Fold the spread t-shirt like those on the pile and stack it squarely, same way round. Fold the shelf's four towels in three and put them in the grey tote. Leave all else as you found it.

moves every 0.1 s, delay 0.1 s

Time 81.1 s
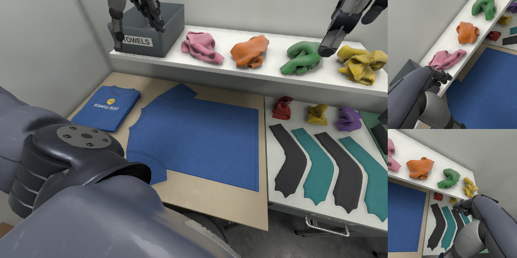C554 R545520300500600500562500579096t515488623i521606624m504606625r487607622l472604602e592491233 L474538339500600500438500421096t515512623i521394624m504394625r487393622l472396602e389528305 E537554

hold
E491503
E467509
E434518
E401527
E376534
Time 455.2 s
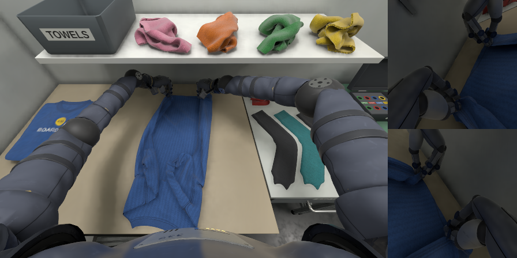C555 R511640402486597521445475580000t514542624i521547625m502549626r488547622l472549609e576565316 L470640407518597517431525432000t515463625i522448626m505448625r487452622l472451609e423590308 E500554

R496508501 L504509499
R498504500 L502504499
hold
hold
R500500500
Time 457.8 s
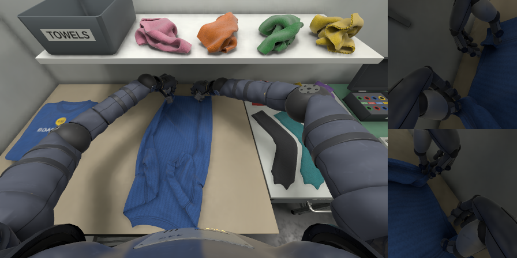C555 R507642402486597521446475580034t515522625i521571625m504572625r488572621l472574609e573569316 L473635406490592539433523429000t515463625i522448626m505448625r487452622l472451609e416591305 E500554

R502496500498502501500 L504500499504498505500
R503494499498502501500 L505501499503499505500
R505494499499502500500 L506501499503499504500
R506494498499503500500 L507501499504499505500
R507494498498503500500 L507502499504499505500
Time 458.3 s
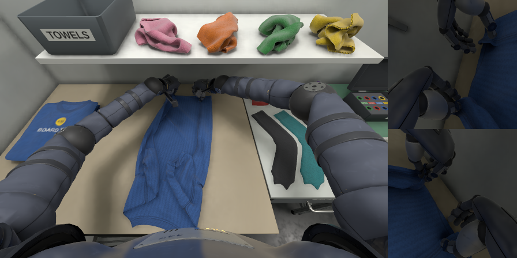C555 R509639402486597519449476583034t515522625i521571625m504572625r488572621l472574609e574568316 L475635406482588545433522429000t515463625i522448626m505448625r487452622l472451609e418593304 E500554

R508493498498502500500 L507502499503499505500
R509493498498502501500 L508503499503499505500
R510493497498502501500 L508503499504499505500
R510493497499502500500 L508503499504499504500
R509493497499502500500 L507502499503499504500
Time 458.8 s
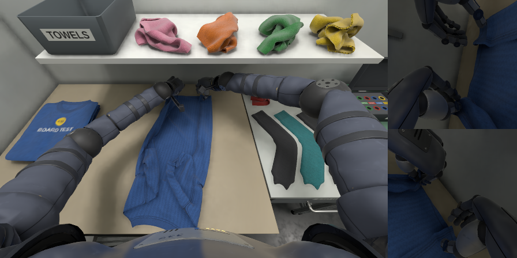C555 R513636401486598516453479586034t515522625i521571625m504572625r488572621l472574609e579565315 L478636405474583549433521429000t515463625i522448626m505448625r487452622l472451609e422596304 E500554

R510493497497502500500 L506503498503499504500
R511493496495502500500 L507505498503499504500
R512493494495502500500 L507507499503500504500
R513493493495502500500e511490497 L507509499503500504500e507502501
R513494493496502500500e511490497 L507509499502500504500e507502501
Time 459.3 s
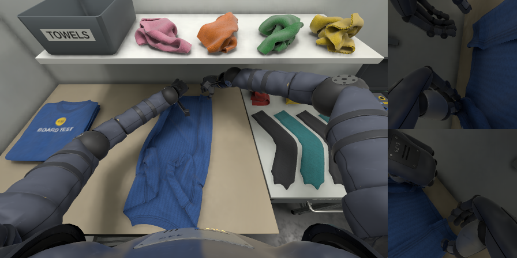C555 R519632398487598511456484589034t515522625i521571625m504572625r488572621l472574609e585562314 L482638405467578554432520429000t515463625i522448626m505448625r487452622l472451609e427599304 E500554

R512495493496501500500 L506507499502500503500
R509496494497501500500 L504507499502500502500
R506496496498501500500 L502505499
hold
hold
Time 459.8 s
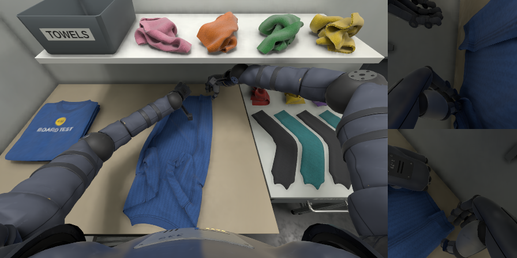C555 R524630395487599506459489590034t515522625i521571625m504572625r488572621l472574609e589558312 L484642405463574556431519430000t515463625i522448626m505448625r487452622l472451609e430600303 E500554

L500500500
hold
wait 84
L500503501
L500506501
L500507501
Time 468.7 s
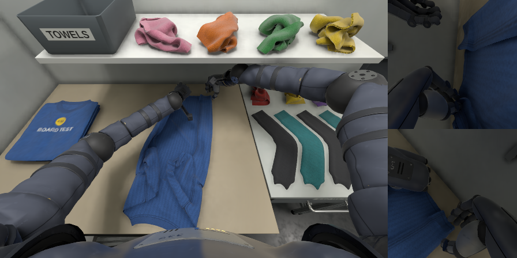C555 R524630395487599505459489591034t515522625i521571625m504572625r488572621l472574609e589558312 L484643405463574556431519430000t515463625i522448626m505448625r487452622l472451609e430601303 E500554

L500506501
L500504501
hold
hold
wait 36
R500500498 L501501500t504462481i497522490m500509495r501500500
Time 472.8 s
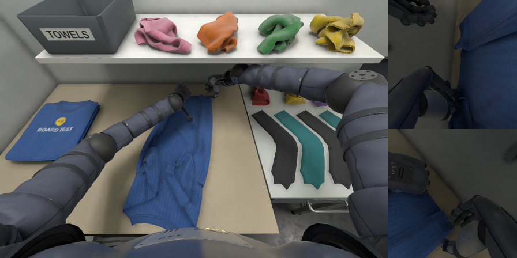C555 R524630395487599505459489591034t515522625i521571625m504572625r488572621l472574609e589558312 L484645405463574556431519430000t515463625i522448626m505448625r487452622l472451609e431601303 E500554

R500500496500500499500 L503501500t502477489i498510495m500501497r500493501l499494501
R500500493500499499500 L506501501t500501498i499492499m500489500r499479502l498485501
R500500490500499499500 L508500501t500514499i500483499m500481500r500481500l499478500
R501500487500499498500 L510498501499500499500t500518500i500483500m500483500
R500499486500499498500 L510497501t501519500i500485500r501493498l502490499
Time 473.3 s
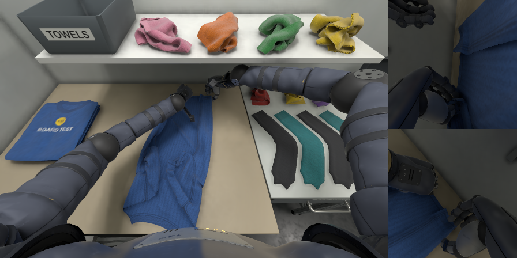C555 R525630391488599505458490590034t515522625i521571625m504572625r488572621l472574609e591557312 L487645405463574556431519430016t515468624i521437625m504435625r487434623l471434610e433601303 E500554

R500499485499499498500 L508497500499500499500t501512500i500494500m500497500r500495499l502495499
R500499485499499498500 L504497500499500498500t500502500
R499499486500499498500e505493498 L502496500498500497500t500498500i500501500
R499500486500499498500 L501495500498500497500t500496500
R500500485500499498500 L500494500498500497500
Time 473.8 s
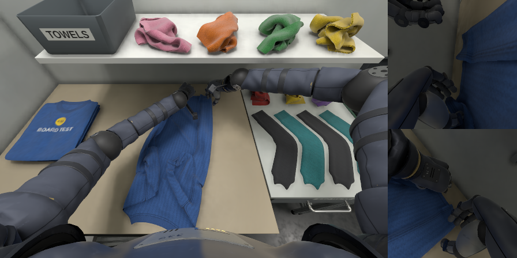C555 R524629384492600505456492589034t515522625i521571625m504572625r488572621l472574609e595554310 L490644405466577554432520429036t515480624i521428625m504429625r487428622l473426609e435600304 E500554

R500499485500499498500 L500494499498500497500
R499499486500499498500 L501493499498500497500
R500499486500499498500 L501493499498500497500
R500500487500499498500 L500493499498500497500
R499499488500499498500 L500494499498500497500
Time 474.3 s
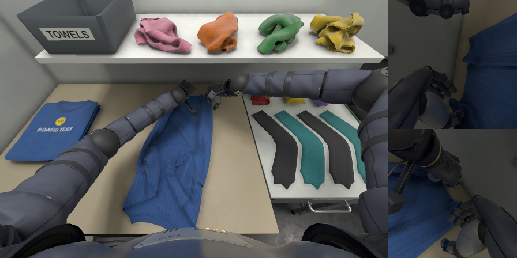C555 R524629377495600505454493589034t515522625i521571625m504572625r488572621l472574609e598553308 L491641405470581551433521429034t515478624i521429625m504429625r487428622l473426609e434599305 E500554

R499500491 L500495499
R500500495499500499500 L499496499499500499500
R500500497 L498496499498500498500
L496495499497499497500
L492492498495498495500
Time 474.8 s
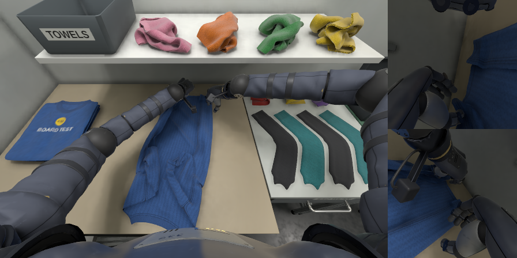C555 R524629372498600504453495588034t515522625i521571625m504572625r488572621l472574609e600552307 L490638404474584548434521428034t515478624i521429625m504429625r487428622l473426609e432598306 E500554

L489488496492498493500
R500500500 L484486494491497492500
L480487492490496491500
L477489491489496490500
L476489489489497490500e476491497
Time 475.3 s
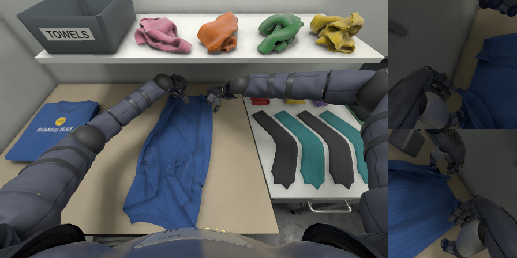C555 R524629373498600504453495588034t515522625i521571625m504572625r488572621l472574609e600552307 L483632401484593533441518421034t515478624i521429625m504429625r487428622l473426609e425595306 E500554

L473490487489497492500
L470491486490497493500
L467492483491497494500
L464493481491497494500
L464495481492497495500
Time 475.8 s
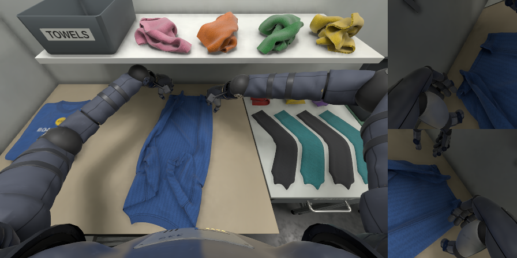C555 R524629372498600504453495588034t515522625i521571625m504572625r488572621l472574609e600552307 L467627392496599515448511415034t515478624i521429625m504429625r487428622l473426609e411592302 E500554

L466497482493498496500
L474498486495499497500
L483498490497499498500
L492499495498499499500
hold
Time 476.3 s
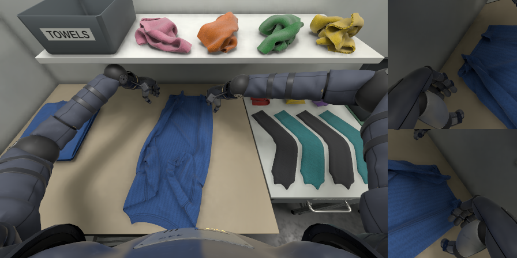C555 R524629373498600504453495588034t515522625i521571625m504572625r488572621l472574609e600552307 L453626385502600505451506413034t515478624i521429625m504429625r487428622l473426609e399591295 E500554

hold
L500500500
L500500500
L502500502501502501500
L506500504502504502500
L510500507503506503500
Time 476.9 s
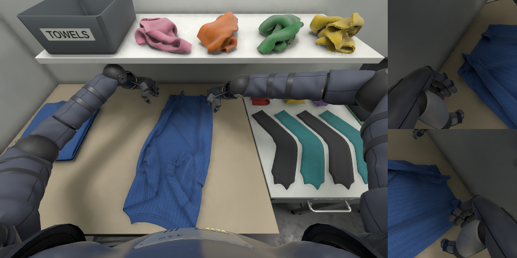C555 R524629373498600504453495588034t515522625i521571625m504572625r488572621l472574609e600552307 L453626385502600505450505413034t515478624i521429625m504429625r487428622l473426609e399591295 E500554

L513501509504509504500
L516501510505511506500
L517501512506512507500
L518501512506512506500
L517503511506512506500
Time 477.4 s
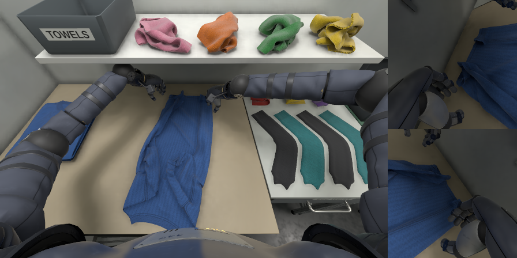C555 R524629373498600504453495588034t515522625i521571625m504572625r488572621l472574609e600552307 L459626389496599512438507422034t515478624i521429625m504429625r487428622l473426609e405590299 E500554

L516503512506512506500
L516503511506512506500
L516503511506512507500
L515503511507512507500
L515504510507512505500
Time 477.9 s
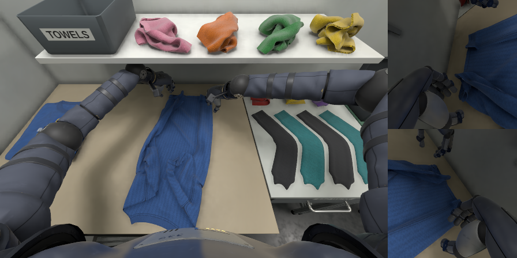C555 R524629372498600504453495588034t515522625i521571625m504572625r488572621l472574609e600552307 L469628397487596526419506441034t515478624i521429625m504429625r487428622l473426609e413589305 E500554

L514504509508512504500
L514505509509512503500
L514506509509512503500
L512508509508512503500
L512508509508513503500
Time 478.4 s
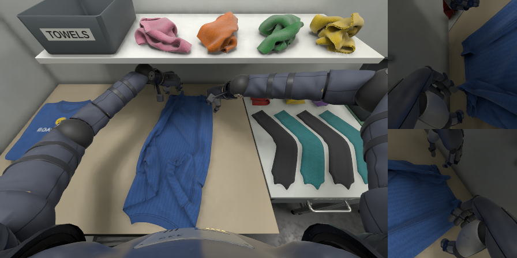C555 R524629373498600504453495588034t515522625i521571625m504572625r488572621l472574609e600552307 L476630402488590542409506460034t515478624i521429625m504429625r487428622l473426609e419589307 E500554

L512509508509512503500
L512509508509512503500
L510509507508511503500
L509508506507510502500
L506506504505507502500
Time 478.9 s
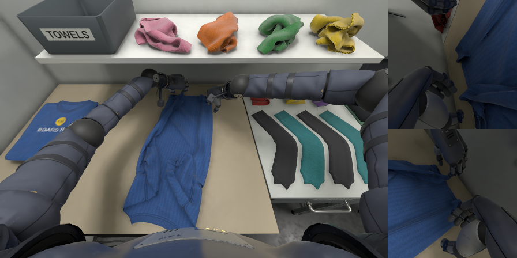C555 R524629373498600504453495588034t515522625i521571625m504572625r488572621l472574609e600552307 L483634408494582557402506482034t515478624i521429625m504429625r487428622l473426609e426591308 E500554

L504504503503505501500
hold
hold
hold
hold
L500502501
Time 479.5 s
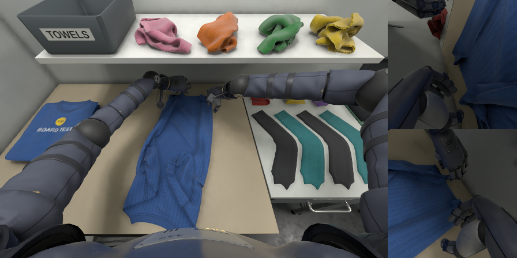C555 R524629373498600504453495588034t515522625i521571625m504572625r488572621l472574609e600552307 L486637409499578563400504493034t515478624i521429625m504429625r487428622l473426609e429592309 E500554

L500504502
L501507503
L501510504
L501512505
L501512504
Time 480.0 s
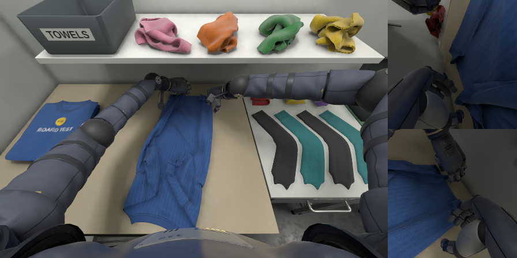C555 R524629373498600504453495588034t515522625i521571625m504572625r488572621l472574609e600552307 L486640411499578563400504492034t515478624i521429625m504429625r487428622l473426609e432592309 E500554

L501509503
L501505502
L500502501
hold
L500500500
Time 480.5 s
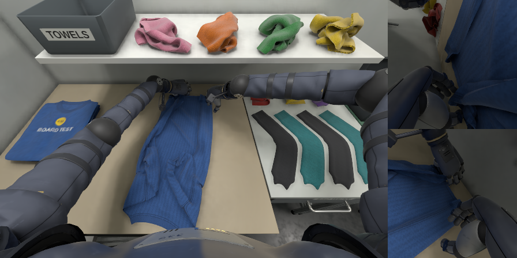C555 R524629373498600504453495588034t515522625i521571625m504572625r488572621l472574609e600552307 L486644412499578563400504492034t515478624i521429625m504429625r487428622l473426609e437592310 E500554

hold
Lt500497500i500504500m500504500r500504500l500504500
Lt500496500i500505500m500505500r500505500l500505500
Li500505500r500505500l500505500
Lt500497500i500505500m500505500r500505500l500505500
Lt500497500i500505500m500505500r500505500l500505500
Lt500497500i500505500m500505500r500505500l500505500
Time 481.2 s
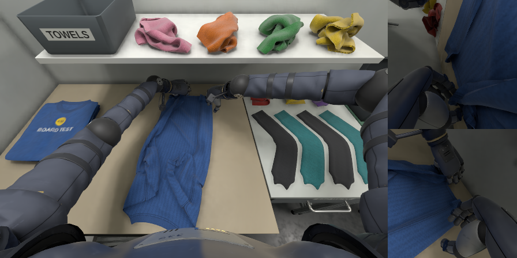C555 R524629373498600504453495588034t515522625i521571625m504572625r488572621l472574609e600552307 L486644412499578563400504492026t515474624i521434625m504433625r487433622l473431609e437592310 E500554

Lt500496500i500506500m500505500r500505500l500505500
Li500506500m500505500r500505500l500505500
Lt499496500i500506500m500505500r500505500l500505500
Lt499496500i500506500m500505500r500505500l500505500
Lt500496500i500506500m500505500r500506500l500505500
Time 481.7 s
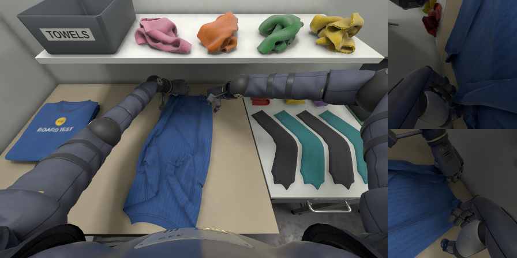C555 R524629373498600504453495588034t515522625i521571625m504572625r488572621l472574609e600552307 L486644412499578563400504492012t515470624i521443626m504442625r487441622l473440609e437592310 E500554

Lt500496500i500506499m500505500r500506500l500505500
Lt500496500i500507499m500505500r500506500l500505500
Lt500496500m500505500r500506500l500505500
Lt500495500i500504499m500505500l500505500
Lt500494500m500505500l500504500
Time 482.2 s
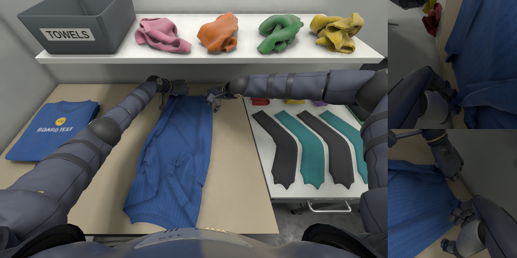C555 R524629373498600504453495588034t515522625i521571625m504572625r488572621l472574609e600552307 L486644412499578563400504492001t515465624i521450625m504448625r487449622l472446609e437592310 E500554

Lt500493500
Lt501491497i499505498m500503498
Lt502477491i498513495m501507496
Lt504465483i497520491m501510494
Lt505462481i497522489m501511494
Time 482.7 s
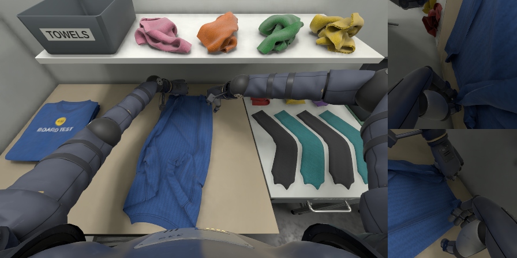C555 R524629373498600504453495588034t515522625i521571625m504572625r488572621l472574609e600552307 L486644412499578563400504492000t515463625i521449626m504452626r487453622l472451609e437592310 E500554

hold
hold
hold
Lm498512493
hold
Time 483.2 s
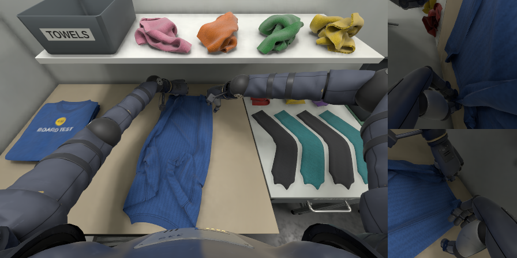C555 R524629373498600504453495588034t515522625i521571625m504572625r488572621l472574609e600552307 L486644412499578563400504492000t517461625i523449626m507451626r487453622l472451609e437592310 E500554

hold
hold
hold
hold
L498495499
L496489499
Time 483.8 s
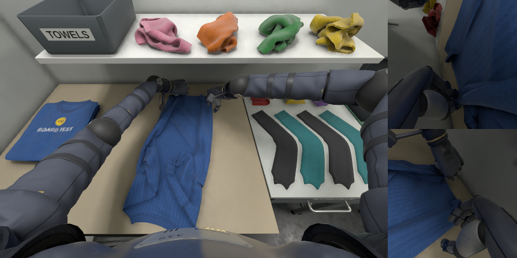C555 R524629373498600504453495588034t515522625i521571625m504572625r488572621l472574609e600552307 L486644412499578563400504492000t516460625i523449626m503453625r487453622l472451609e437592310 E500554

L492483499
L488478498
L484477498e476491498
L480478498e476491499
L476480498
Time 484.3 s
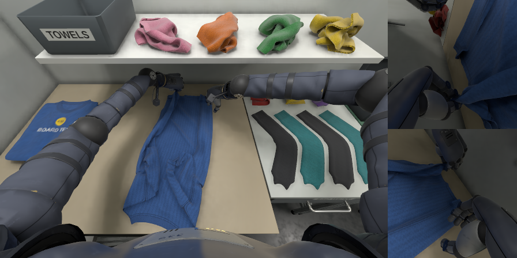C555 R524629373498600504453495588034t515522625i521571625m504572625r488572621l472574609e600552307 L480634412498578563400504492000t516460625i523449626m503453625r487453622l472451609e428590310 E500554

L472483499
L468485499
L466488499
L466493499500499500500
L467497500500498501500
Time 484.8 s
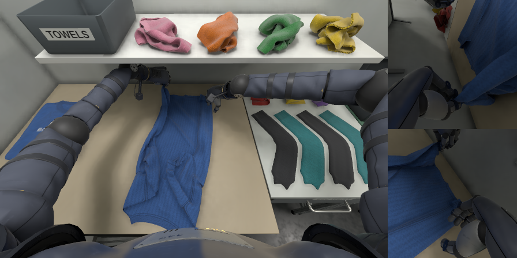C555 R524629373498600504453495588034t515522625i521571625m504572625r488572621l472574609e600552307 L464625411499578563400504492000t516460625i523449626m503453625r487453622l472451609e417587307 E500554

L469501501500496501500
L469504501500495500500
L469508501500494500500
L469510501500494500500
L471512502500495500500
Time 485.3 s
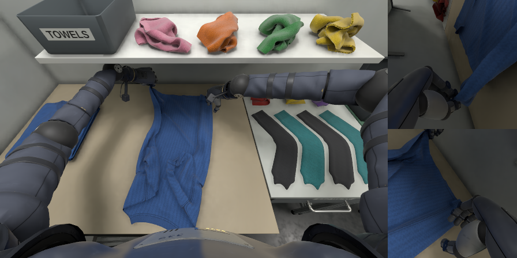C555 R524629373498600504453495588034t515522625i521571625m504572625r488572621l472574609e600552307 L447627412493578563401504484000t516460624i523449626m503453625r487453622l472451609e410587304 E500554

L475514501500496500500
L483511501500496500500
L488507501
L494504501
hold
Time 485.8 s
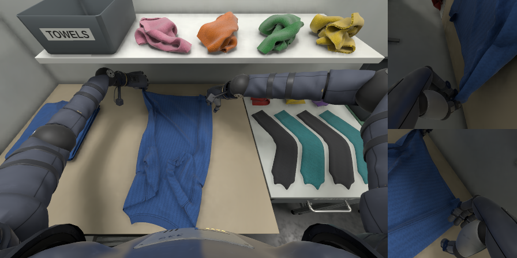C555 R524629372498600504453495588034t515522625i521571625m504572625r488572621l472574609e600552307 L436633413489578562403504478000t516459624i523449626m503453625r487453622l472451609e408589302 E500554

hold
hold
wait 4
L502499503
L504498507501500500500
L507496512502500501500
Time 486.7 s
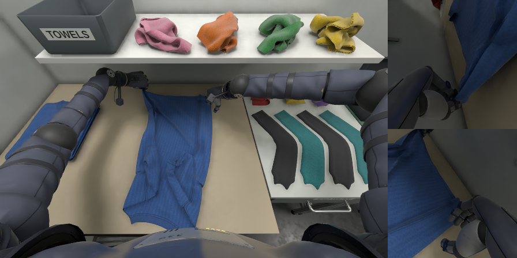C555 R524629373498600504453495588034t515522625i521571625m504572625r488572621l472574609e600552307 L437633414489578562403504478000t516459624i523449626m503453625r487453622l472451609e409589303 E500554

L510495514503500501500
L515492511503500501500
L518489505503501501500
L521486502502502500500e501495502
L522486500501502500500
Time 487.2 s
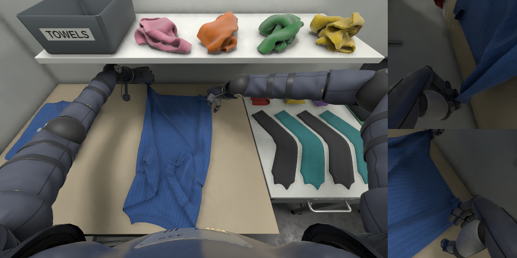C555 R524629372498600504453495588034t515522625i521571625m504572625r488572621l472574609e600552307 L444629419489574566402504479000t516459624i523449626m503453625r487453622l472451609e415587307 E500554

L523486500501502500500
L525490500502503500500
L525495500501504500500
L525500499500504500500
L525503499500504500500
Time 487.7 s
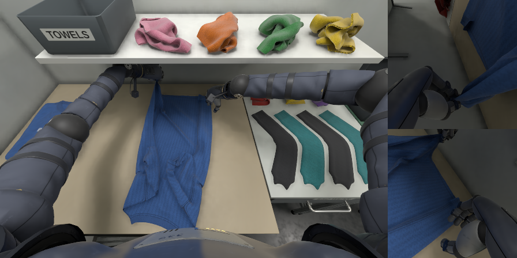C555 R524629373498600504453495588034t515522625i521571625m504572625r488572621l472574609e600552307 L457624419492573568401504485000t516459624i523449626m503453625r487453622l472451609e417585308 E500554

L526505499500505500500
L526506499500505500500
L525506499500504500500
L523509499
L522512499
